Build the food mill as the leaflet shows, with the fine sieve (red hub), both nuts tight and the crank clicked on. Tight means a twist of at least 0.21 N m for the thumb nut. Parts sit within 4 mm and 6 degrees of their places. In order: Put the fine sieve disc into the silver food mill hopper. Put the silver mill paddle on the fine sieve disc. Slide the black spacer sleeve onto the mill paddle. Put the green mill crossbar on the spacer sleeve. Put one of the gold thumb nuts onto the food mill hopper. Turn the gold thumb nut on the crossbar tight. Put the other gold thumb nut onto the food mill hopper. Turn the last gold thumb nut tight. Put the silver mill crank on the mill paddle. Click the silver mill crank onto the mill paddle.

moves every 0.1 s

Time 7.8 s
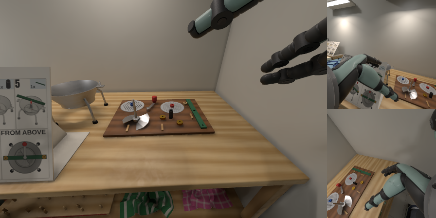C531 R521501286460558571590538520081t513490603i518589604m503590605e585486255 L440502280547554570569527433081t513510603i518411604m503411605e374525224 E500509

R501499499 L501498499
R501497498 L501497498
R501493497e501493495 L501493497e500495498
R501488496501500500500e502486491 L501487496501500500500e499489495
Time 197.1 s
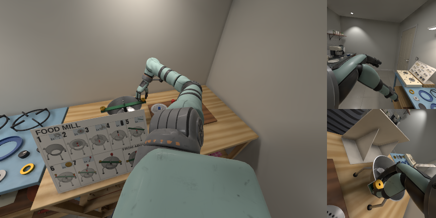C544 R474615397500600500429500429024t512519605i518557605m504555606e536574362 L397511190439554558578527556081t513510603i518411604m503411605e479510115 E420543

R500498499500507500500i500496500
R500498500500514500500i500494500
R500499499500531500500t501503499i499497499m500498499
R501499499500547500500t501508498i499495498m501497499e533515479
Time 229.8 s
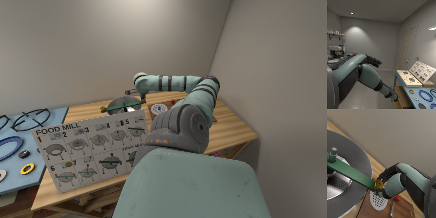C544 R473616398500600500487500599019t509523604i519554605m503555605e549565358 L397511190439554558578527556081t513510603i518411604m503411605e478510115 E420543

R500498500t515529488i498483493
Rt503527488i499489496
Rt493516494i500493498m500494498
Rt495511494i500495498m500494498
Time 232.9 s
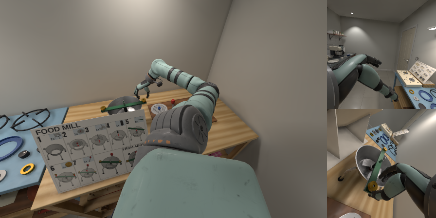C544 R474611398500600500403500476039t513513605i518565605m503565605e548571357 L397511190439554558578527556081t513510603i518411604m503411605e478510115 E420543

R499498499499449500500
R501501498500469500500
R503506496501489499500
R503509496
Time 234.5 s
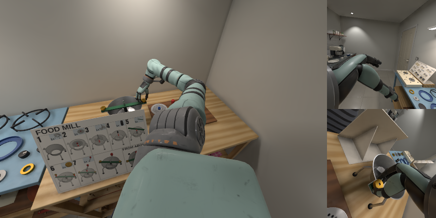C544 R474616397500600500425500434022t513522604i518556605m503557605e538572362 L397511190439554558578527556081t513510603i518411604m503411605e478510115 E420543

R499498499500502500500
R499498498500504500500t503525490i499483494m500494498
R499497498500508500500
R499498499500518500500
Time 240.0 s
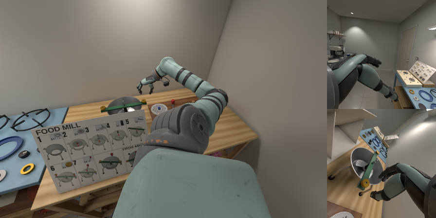C544 R479602399483598512402484490041t513512604i518566606m504566605e559576348 L397511190439554558578527556081t513510603i518411604m503411605e479510115 E420543

R533507507513502513500
R538515509513503511500
R541522511512503508500
R541528511508503502500e500525476
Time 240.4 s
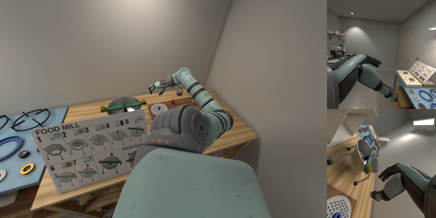C544 R495608404468589531405469489041t513513604i518566606m504566605e563592333 L397511190439554558578527556081t513510603i518411604m503411605e478510115 E420543

R538532511502504496500
R535532512496504490500
R532531512492504486500
R529529511490504484500
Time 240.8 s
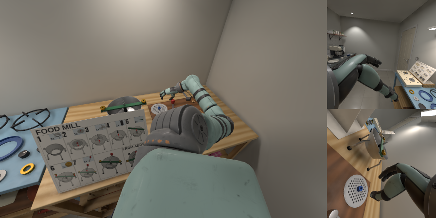C544 R510621408477592531403478494041t513513604i518566606m504566605e564593331 L397511190439554558578527556081t513510603i518411604m503411605e478510115 E420543

R528526511489504484500
R523520509490503487500
R518515507492502489500
R510508504496501493500
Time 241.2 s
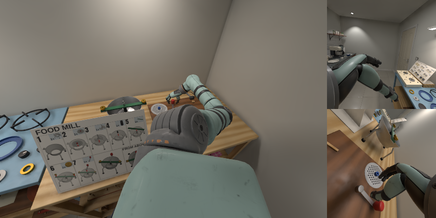C544 R522633412498599516400498500041t513513604i518566606m504566605e562587338 L397511190439554558578527556081t513510603i518411604m503411605e478510115 E420543

R503501501499501497500
hold
hold
hold
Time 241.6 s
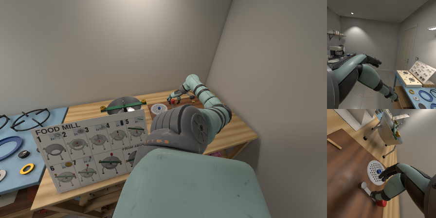C544 R524634413502599514400502502041t513513604i518566606m504566605e562586339 L397511190439554558578527556081t513510603i518411604m503411605e478510115 E420543

hold
hold
R498499500
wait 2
R499504499495500501500
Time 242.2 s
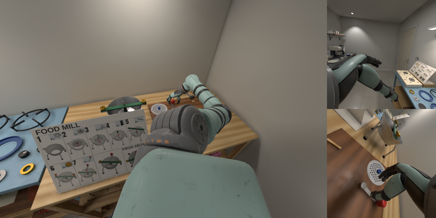C544 R524634413502599514400502502041t513513604i518566606m504566605e562586339 L397511190439554558578527556081t513510603i518411604m503411605e478510115 E420543

R499511498491500501500
R499517498488500501500
R499521497487500501500
R499521498490501501500
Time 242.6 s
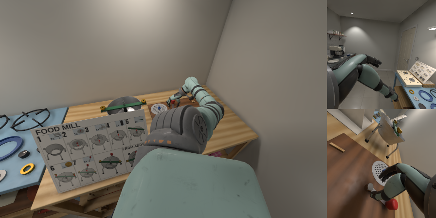C544 R524642411500600497400500501041t513513604i518566606m504566605e556587345 L397511190439554558578527556081t513510603i518411604m503411605e478510115 E420543

R499518498493501500500
R499514497496500500500
R499510497
R499505498
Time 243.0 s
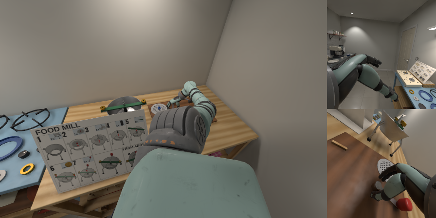C544 R524650410499599490400500502041t513513604i518566606m504566605e550589347 L397511190439554558578527556081t513510603i518411604m503411605e478510115 E420543

R500500499500500499500
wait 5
R500498499
hold
hold
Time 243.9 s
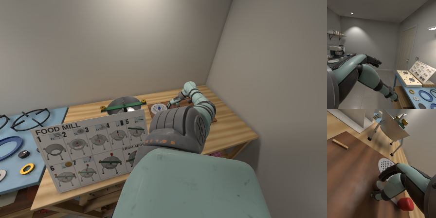C544 R524650410500599490400500502041t513513604i518566606m504566605e550589348 L397511190439554558578527556081t513510603i518411604m503411605e478510115 E420543

Rt500503500i500496500m500498500
Rt500505500i500494500m500495500
Rt500505500i500494500
Rt500505500i500494500m500495500
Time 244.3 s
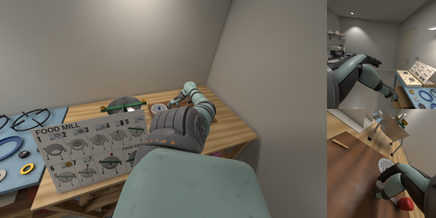C544 R524650410500599490400500502031t513517605i518560606m504561605e550589348 L397511190439554558578527556081t513510603i518411604m503411605e478510115 E420543

Rt500504500i500494500m500496500
Rt500504500i500494500m500496500
Rt500504500i500494500m500496500
Rt500504500i500494500m500496500
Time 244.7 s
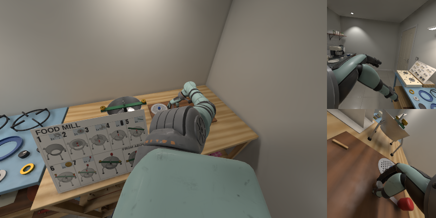C544 R524650410500599490400500502021t513521605i518553606m504556605e550589348 L397511190439554558578527556081t513510603i518411604m503411605e478510115 E420543

Rt500505500i500493500m500496500
Rt499500500i500498499m500495500
Ri500499499m500495500
Rm500495500
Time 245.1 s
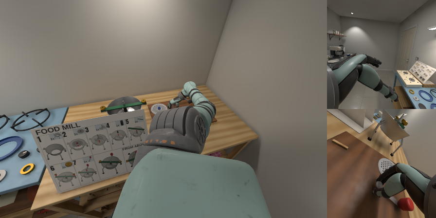C544 R524650410500599490400500502018t512521605i518551606m504551605e550589348 L397511190439554558578527556081t513510603i518411604m503411605e478510115 E420543

Rm500495500
Rt501506499i500497499m500500499
Rt501514496i500492497m500498498
Rt502521493i499488495m500496497
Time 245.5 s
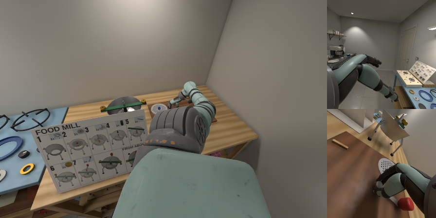C544 R524650410500599490400500502015t513523604i518550605m504550605e550589348 L397511190439554558578527556081t513510603i518411604m503411605e478510115 E420543

R500497500t501519495m500494498
R499491500t501514496i499491497m500495498
R499484499
R497475498
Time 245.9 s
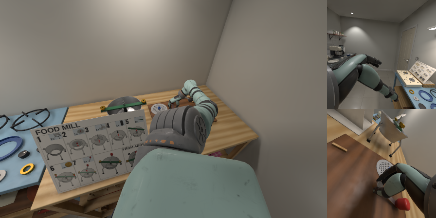C544 R524646410500599490400501502014t513524604i518550605m503550605e552588347 L397511190439554558578527556081t513510603i518411604m503411605e478510115 E420543

R492467497501499501500
R484461493503498501500t501515496i500490497
R475457491504497501500t501517495i499489496m501494497
R470457489504496501500t502519494i499488495m501493497
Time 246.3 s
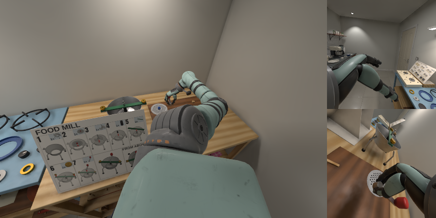C544 R516629408500600495400500498014t512524604i518550605m504551605e559582345 L397511190439554558578527556081t513510603i518411604m503411605e478510115 E420543

R468458488504495502500i499487495
R465460488505495502500m500492496
R463463488505496502500
R460467486504496501500
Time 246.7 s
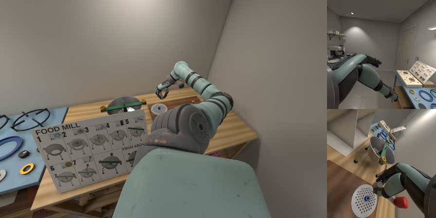C544 R501613403499600502400499492013t512524604i518549605m504550605e562576345 L397511190439554558578527556081t513510603i518411604m503411605e478510115 E420543

R457470485505495501500
R455474485505495501500
R454478485505496501500
R453482484505496502500
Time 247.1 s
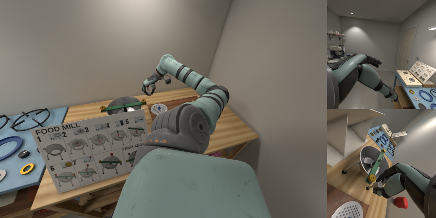C544 R481603397498600510401499485013t512524604i518549605m503550605e558571350 L397511190439554558578527556081t513510603i518411604m503411605e478510115 E420543

R452486483505495501500e480499515
R451490483505495501500e477499516
R450494484505496501500
R453498484505496501500
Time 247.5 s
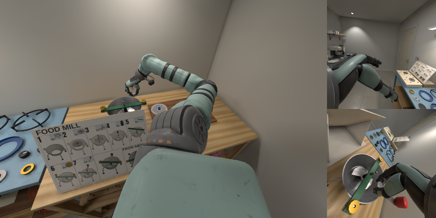C544 R462600391497599516402500479013t512523604i518549605m503550605e548570357 L397511190439554558578527556081t513510603i518411604m503411605e478510115 E420543

R458501485504497501500
R467504488503498501500t503520493i499489495
R477506492503498501500
R489504496
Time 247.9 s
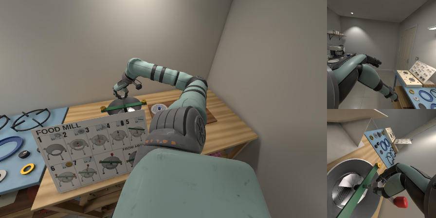C544 R447603386496598521403501475013t512524604i519549605m503550605e540568362 L397511190439554558578527556081t513510603i518411604m503411605e479510115 E420543

hold
R501499499t503517495i498490497m500493497
Rt503513496i499492497m500494497
hold
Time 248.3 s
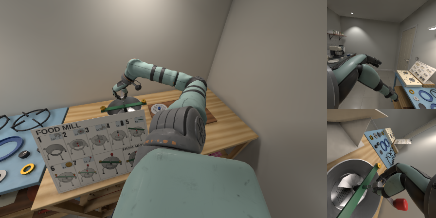C544 R447603386495598521403501475014t513524604i518550605m503550605e539569362 L397511190439554558578527556081t513510603i518411604m503411605e478510115 E420543

Rt502514496
R500499499500502500500t501514496
R500500499499506501500
R500502499499508501500
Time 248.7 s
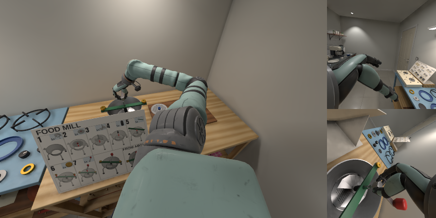C544 R447604386496598520402500481014t513523604i518549605m503550605e540569362 L397511190439554558578527556081t513510603i518411604m503411605e479510115 E420543

R500506498499505501500
R500507499500502500500
R500506499500501500500
R500504499t501515496
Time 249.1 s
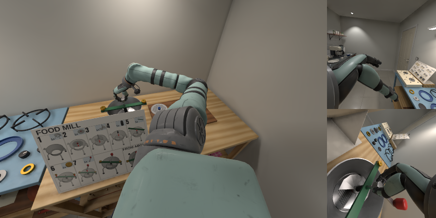C544 R447607385496598520401499484014t513523604i518549605m503550605e540570362 L397511190439554558578527556081t513510603i518411604m503411605e479510115 E420543

R500501499t501517495i498490497m501493497
Rt502519494i498489496
Rt502520493i499488495m501492496
hold
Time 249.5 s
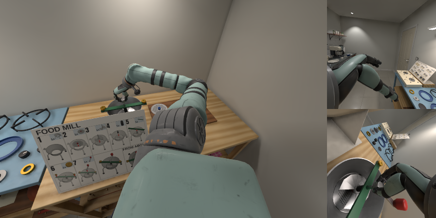C544 R447608385496598520401499484013t513524604i518549605m504550605e540571361 L397511190439554558578527556081t513510603i518411604m503411605e479510115 E420543

hold
R500502499
R500505499500500499500
R500504500498500499500
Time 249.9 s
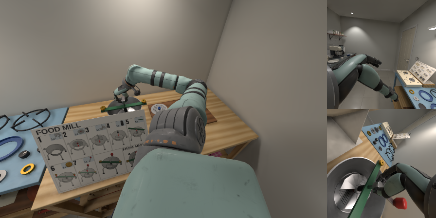C544 R447610385497598519401500484013t513524604i518549605m504550605e540571361 L397511190439554558578527556081t513510603i518411604m503411605e479510115 E420543

R500501500494500499500
R500499501490500498500
R500499502488500497500
R500499501492500498500
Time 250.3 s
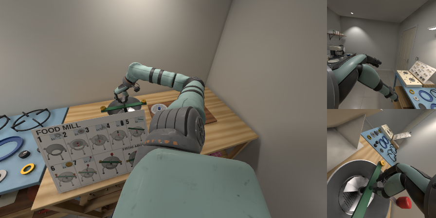C544 R447610386500600505401501484013t513524604i518549605m504550604e537570363 L397511190439554558578527556081t513510603i518411604m503411605e479510115 E420543

R499499500
hold
hold
Rt502515496i499491497m500494498
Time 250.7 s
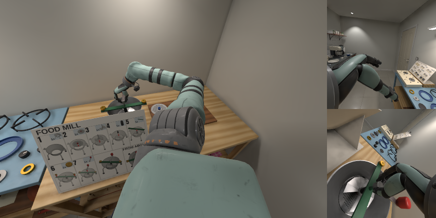C544 R446610386500600504401501484013t513524604i518549605m504550605e536569363 L397511190439554558578527556081t513510603i518411604m503411605e479510115 E420543

Rt500505499i500497499m500498499
Rt500499500i500501500m500501500
Rt500499500i500501500m500501500
Rt500499500i500502500m500502500
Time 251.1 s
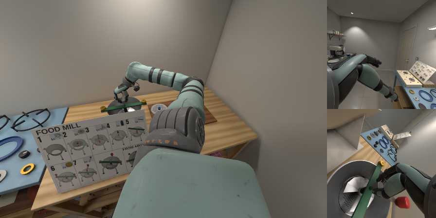C544 R447610386500600504401501484017t512521605i518550605m504551605e536569363 L397511190439554558578527556081t513510603i518411604m503411605e479510115 E420543

Rt500498500i500502500m500502500
Rt500495500i500507500m500507500
Rt500493499i500510500m500510500
Rt500496500
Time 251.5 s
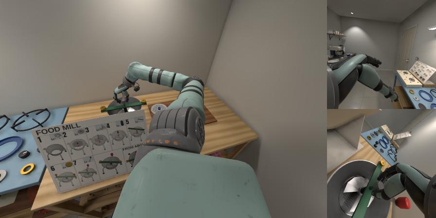C544 R447610386500600504401501484030t512516604i518558605m504559605e536569363 L397511190439554558578527556081t513510603i518411604m503411605e479510115 E420543

Ri499505500
Rt501501500
hold
Ri500501500
hold
R500497499
R500494499
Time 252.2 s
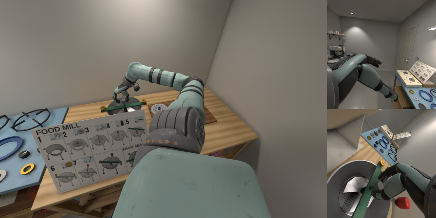C544 R447610386500600504401501484033t513516604i518562605m504562605e536569363 L397511190439554558578527556081t513510603i518411604m503411605e479510115 E420543

R501490499
R501486499500499500500
R501485500499499500500
R501489500498498500500
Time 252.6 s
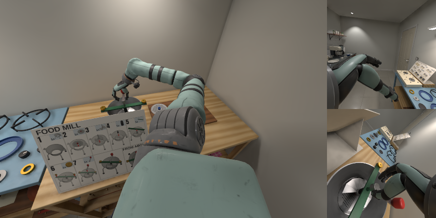C544 R447605386500600503401500484033t513516604i518562605m504562605e536567364 L397511190439554558578527556081t513510603i518411604m503411605e479510115 E420543

R502494500497496500500
hold
hold
hold
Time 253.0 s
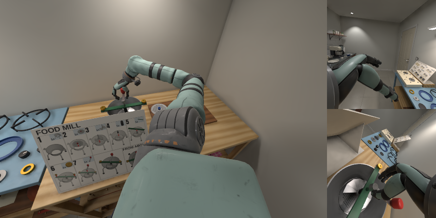C544 R447604386500600500402500480033t513516604i518562605m504562605e536566364 L397511190439554558578527556081t513510603i518411604m503411605e479510115 E420543

hold
hold
hold
R501499499
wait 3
Rt500504500i500496500m500496500
hold
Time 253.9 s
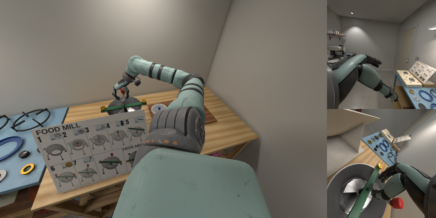C544 R448604386500600500402500480032t513517604i518561605m504561605e536567364 L397511190439554558578527556081t513510603i518411604m503411605e479510115 E420543

Rt500504500m500496500
Rt500503500i500496500m500496500
Rt500503500m500496500
Rt500503500i500497500m500496500
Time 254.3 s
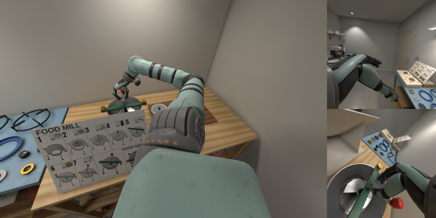C544 R448604386500600500402500480022t513521604i518556605m504556605e536567364 L397511190439554558578527556081t513510603i518411604m503411605e479510115 E420543

Rt499503500i500496500m500496500
Rt499503500m500496500
Rt500503500i500496500m500496500
Rt500504500i500496500m500496500
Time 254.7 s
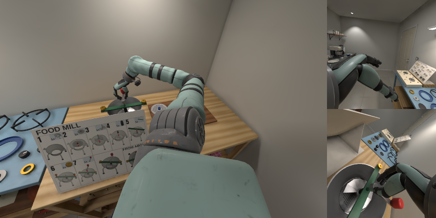C544 R448604386500600500402500480014t513525604i518552605m504551605e536567364 L397511190439554558578527556081t513510603i518411604m503411605e479510115 E420543

Rt500504500i500496500m500496500
Rt500504500i500496500m500496500
Rt500504500i500496500m500496500
Rt500504500i500496500m500496500
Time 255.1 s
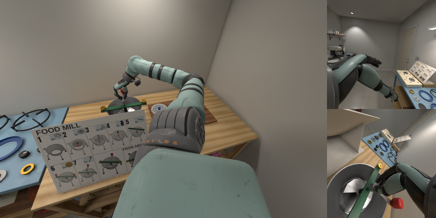C544 R448604386500600500402500480005t513529604i518548605m504546605e536567364 L397511190439554558578527556081t513510603i518411604m503411605e479510115 E420543

Rt500504500i500496500m500496500
Rt500504500i500495500m500497500
R500500499500499500500t500504500
R500503499499496500500t500504500
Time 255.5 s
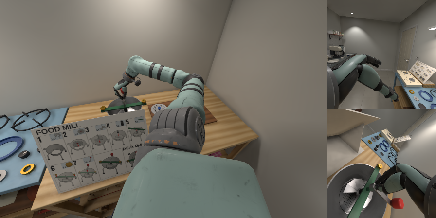C544 R447604386500600500402500480000t513533604i518543606m504542605e536567364 L397511190439554558578527556081t513510603i518411604m503411605e479510115 E420543

R500505500500496500500t500506498i500495498m500498499
R500504500500498500500t502515493i499488495m500494497
R500503499t501509497i499493498m500497499
R500503500t502515493i498489495m500495498
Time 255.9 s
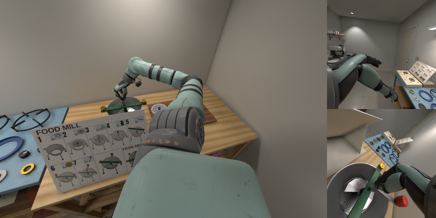C544 R447606386500600500403500476000t513536604i519541605m504540604e535568364 L397511190439554558578527556081t513510603i518411604m503411605e478510115 E420543

R500504500t503523488i497484492m500493496
R500506500t504524487i498483491
R500508501t504523488
R500508501
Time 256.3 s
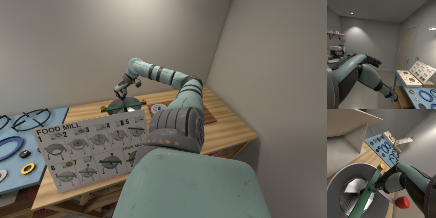C544 R447607386499600500403499476000t511539602i517539604m502539603e535569365 L397511190439554558578527556081t513510603i518411604m503411605e478510116 E420543

R501508502
R501508502
R501506502
R501502502
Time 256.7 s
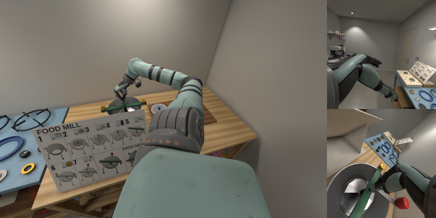C544 R447607386499600500403499476000t510539602i517539604m502539604e535569365 L397511190439554558578527556081t513510603i518411604m503411605e478510116 E420543

R500497502
R500492502
R500490500
hold
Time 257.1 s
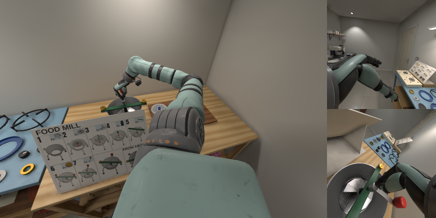C544 R447605386500600499403500476000t510540602i517539604m502539604e535567364 L397511190439555558578527556081t513510603i518411604m503411605e479510114 E420543

R501496498
hold
hold
Rt505517491i499489494m502496497
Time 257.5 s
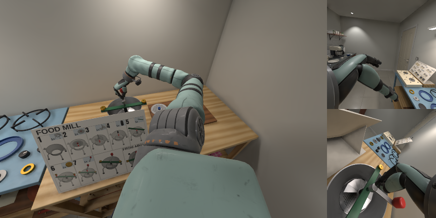C544 R447604386500600500403500476000t510540602i517539604m502539604e535567364 L397511190439554558578527556081t513510603i518411604m503411605e479510115 E420543

Rt503501498i501503500m501506501
Rt501482501i502517502m500516502
Rt501476502i502520502m499518502
Ri501518501m500516501
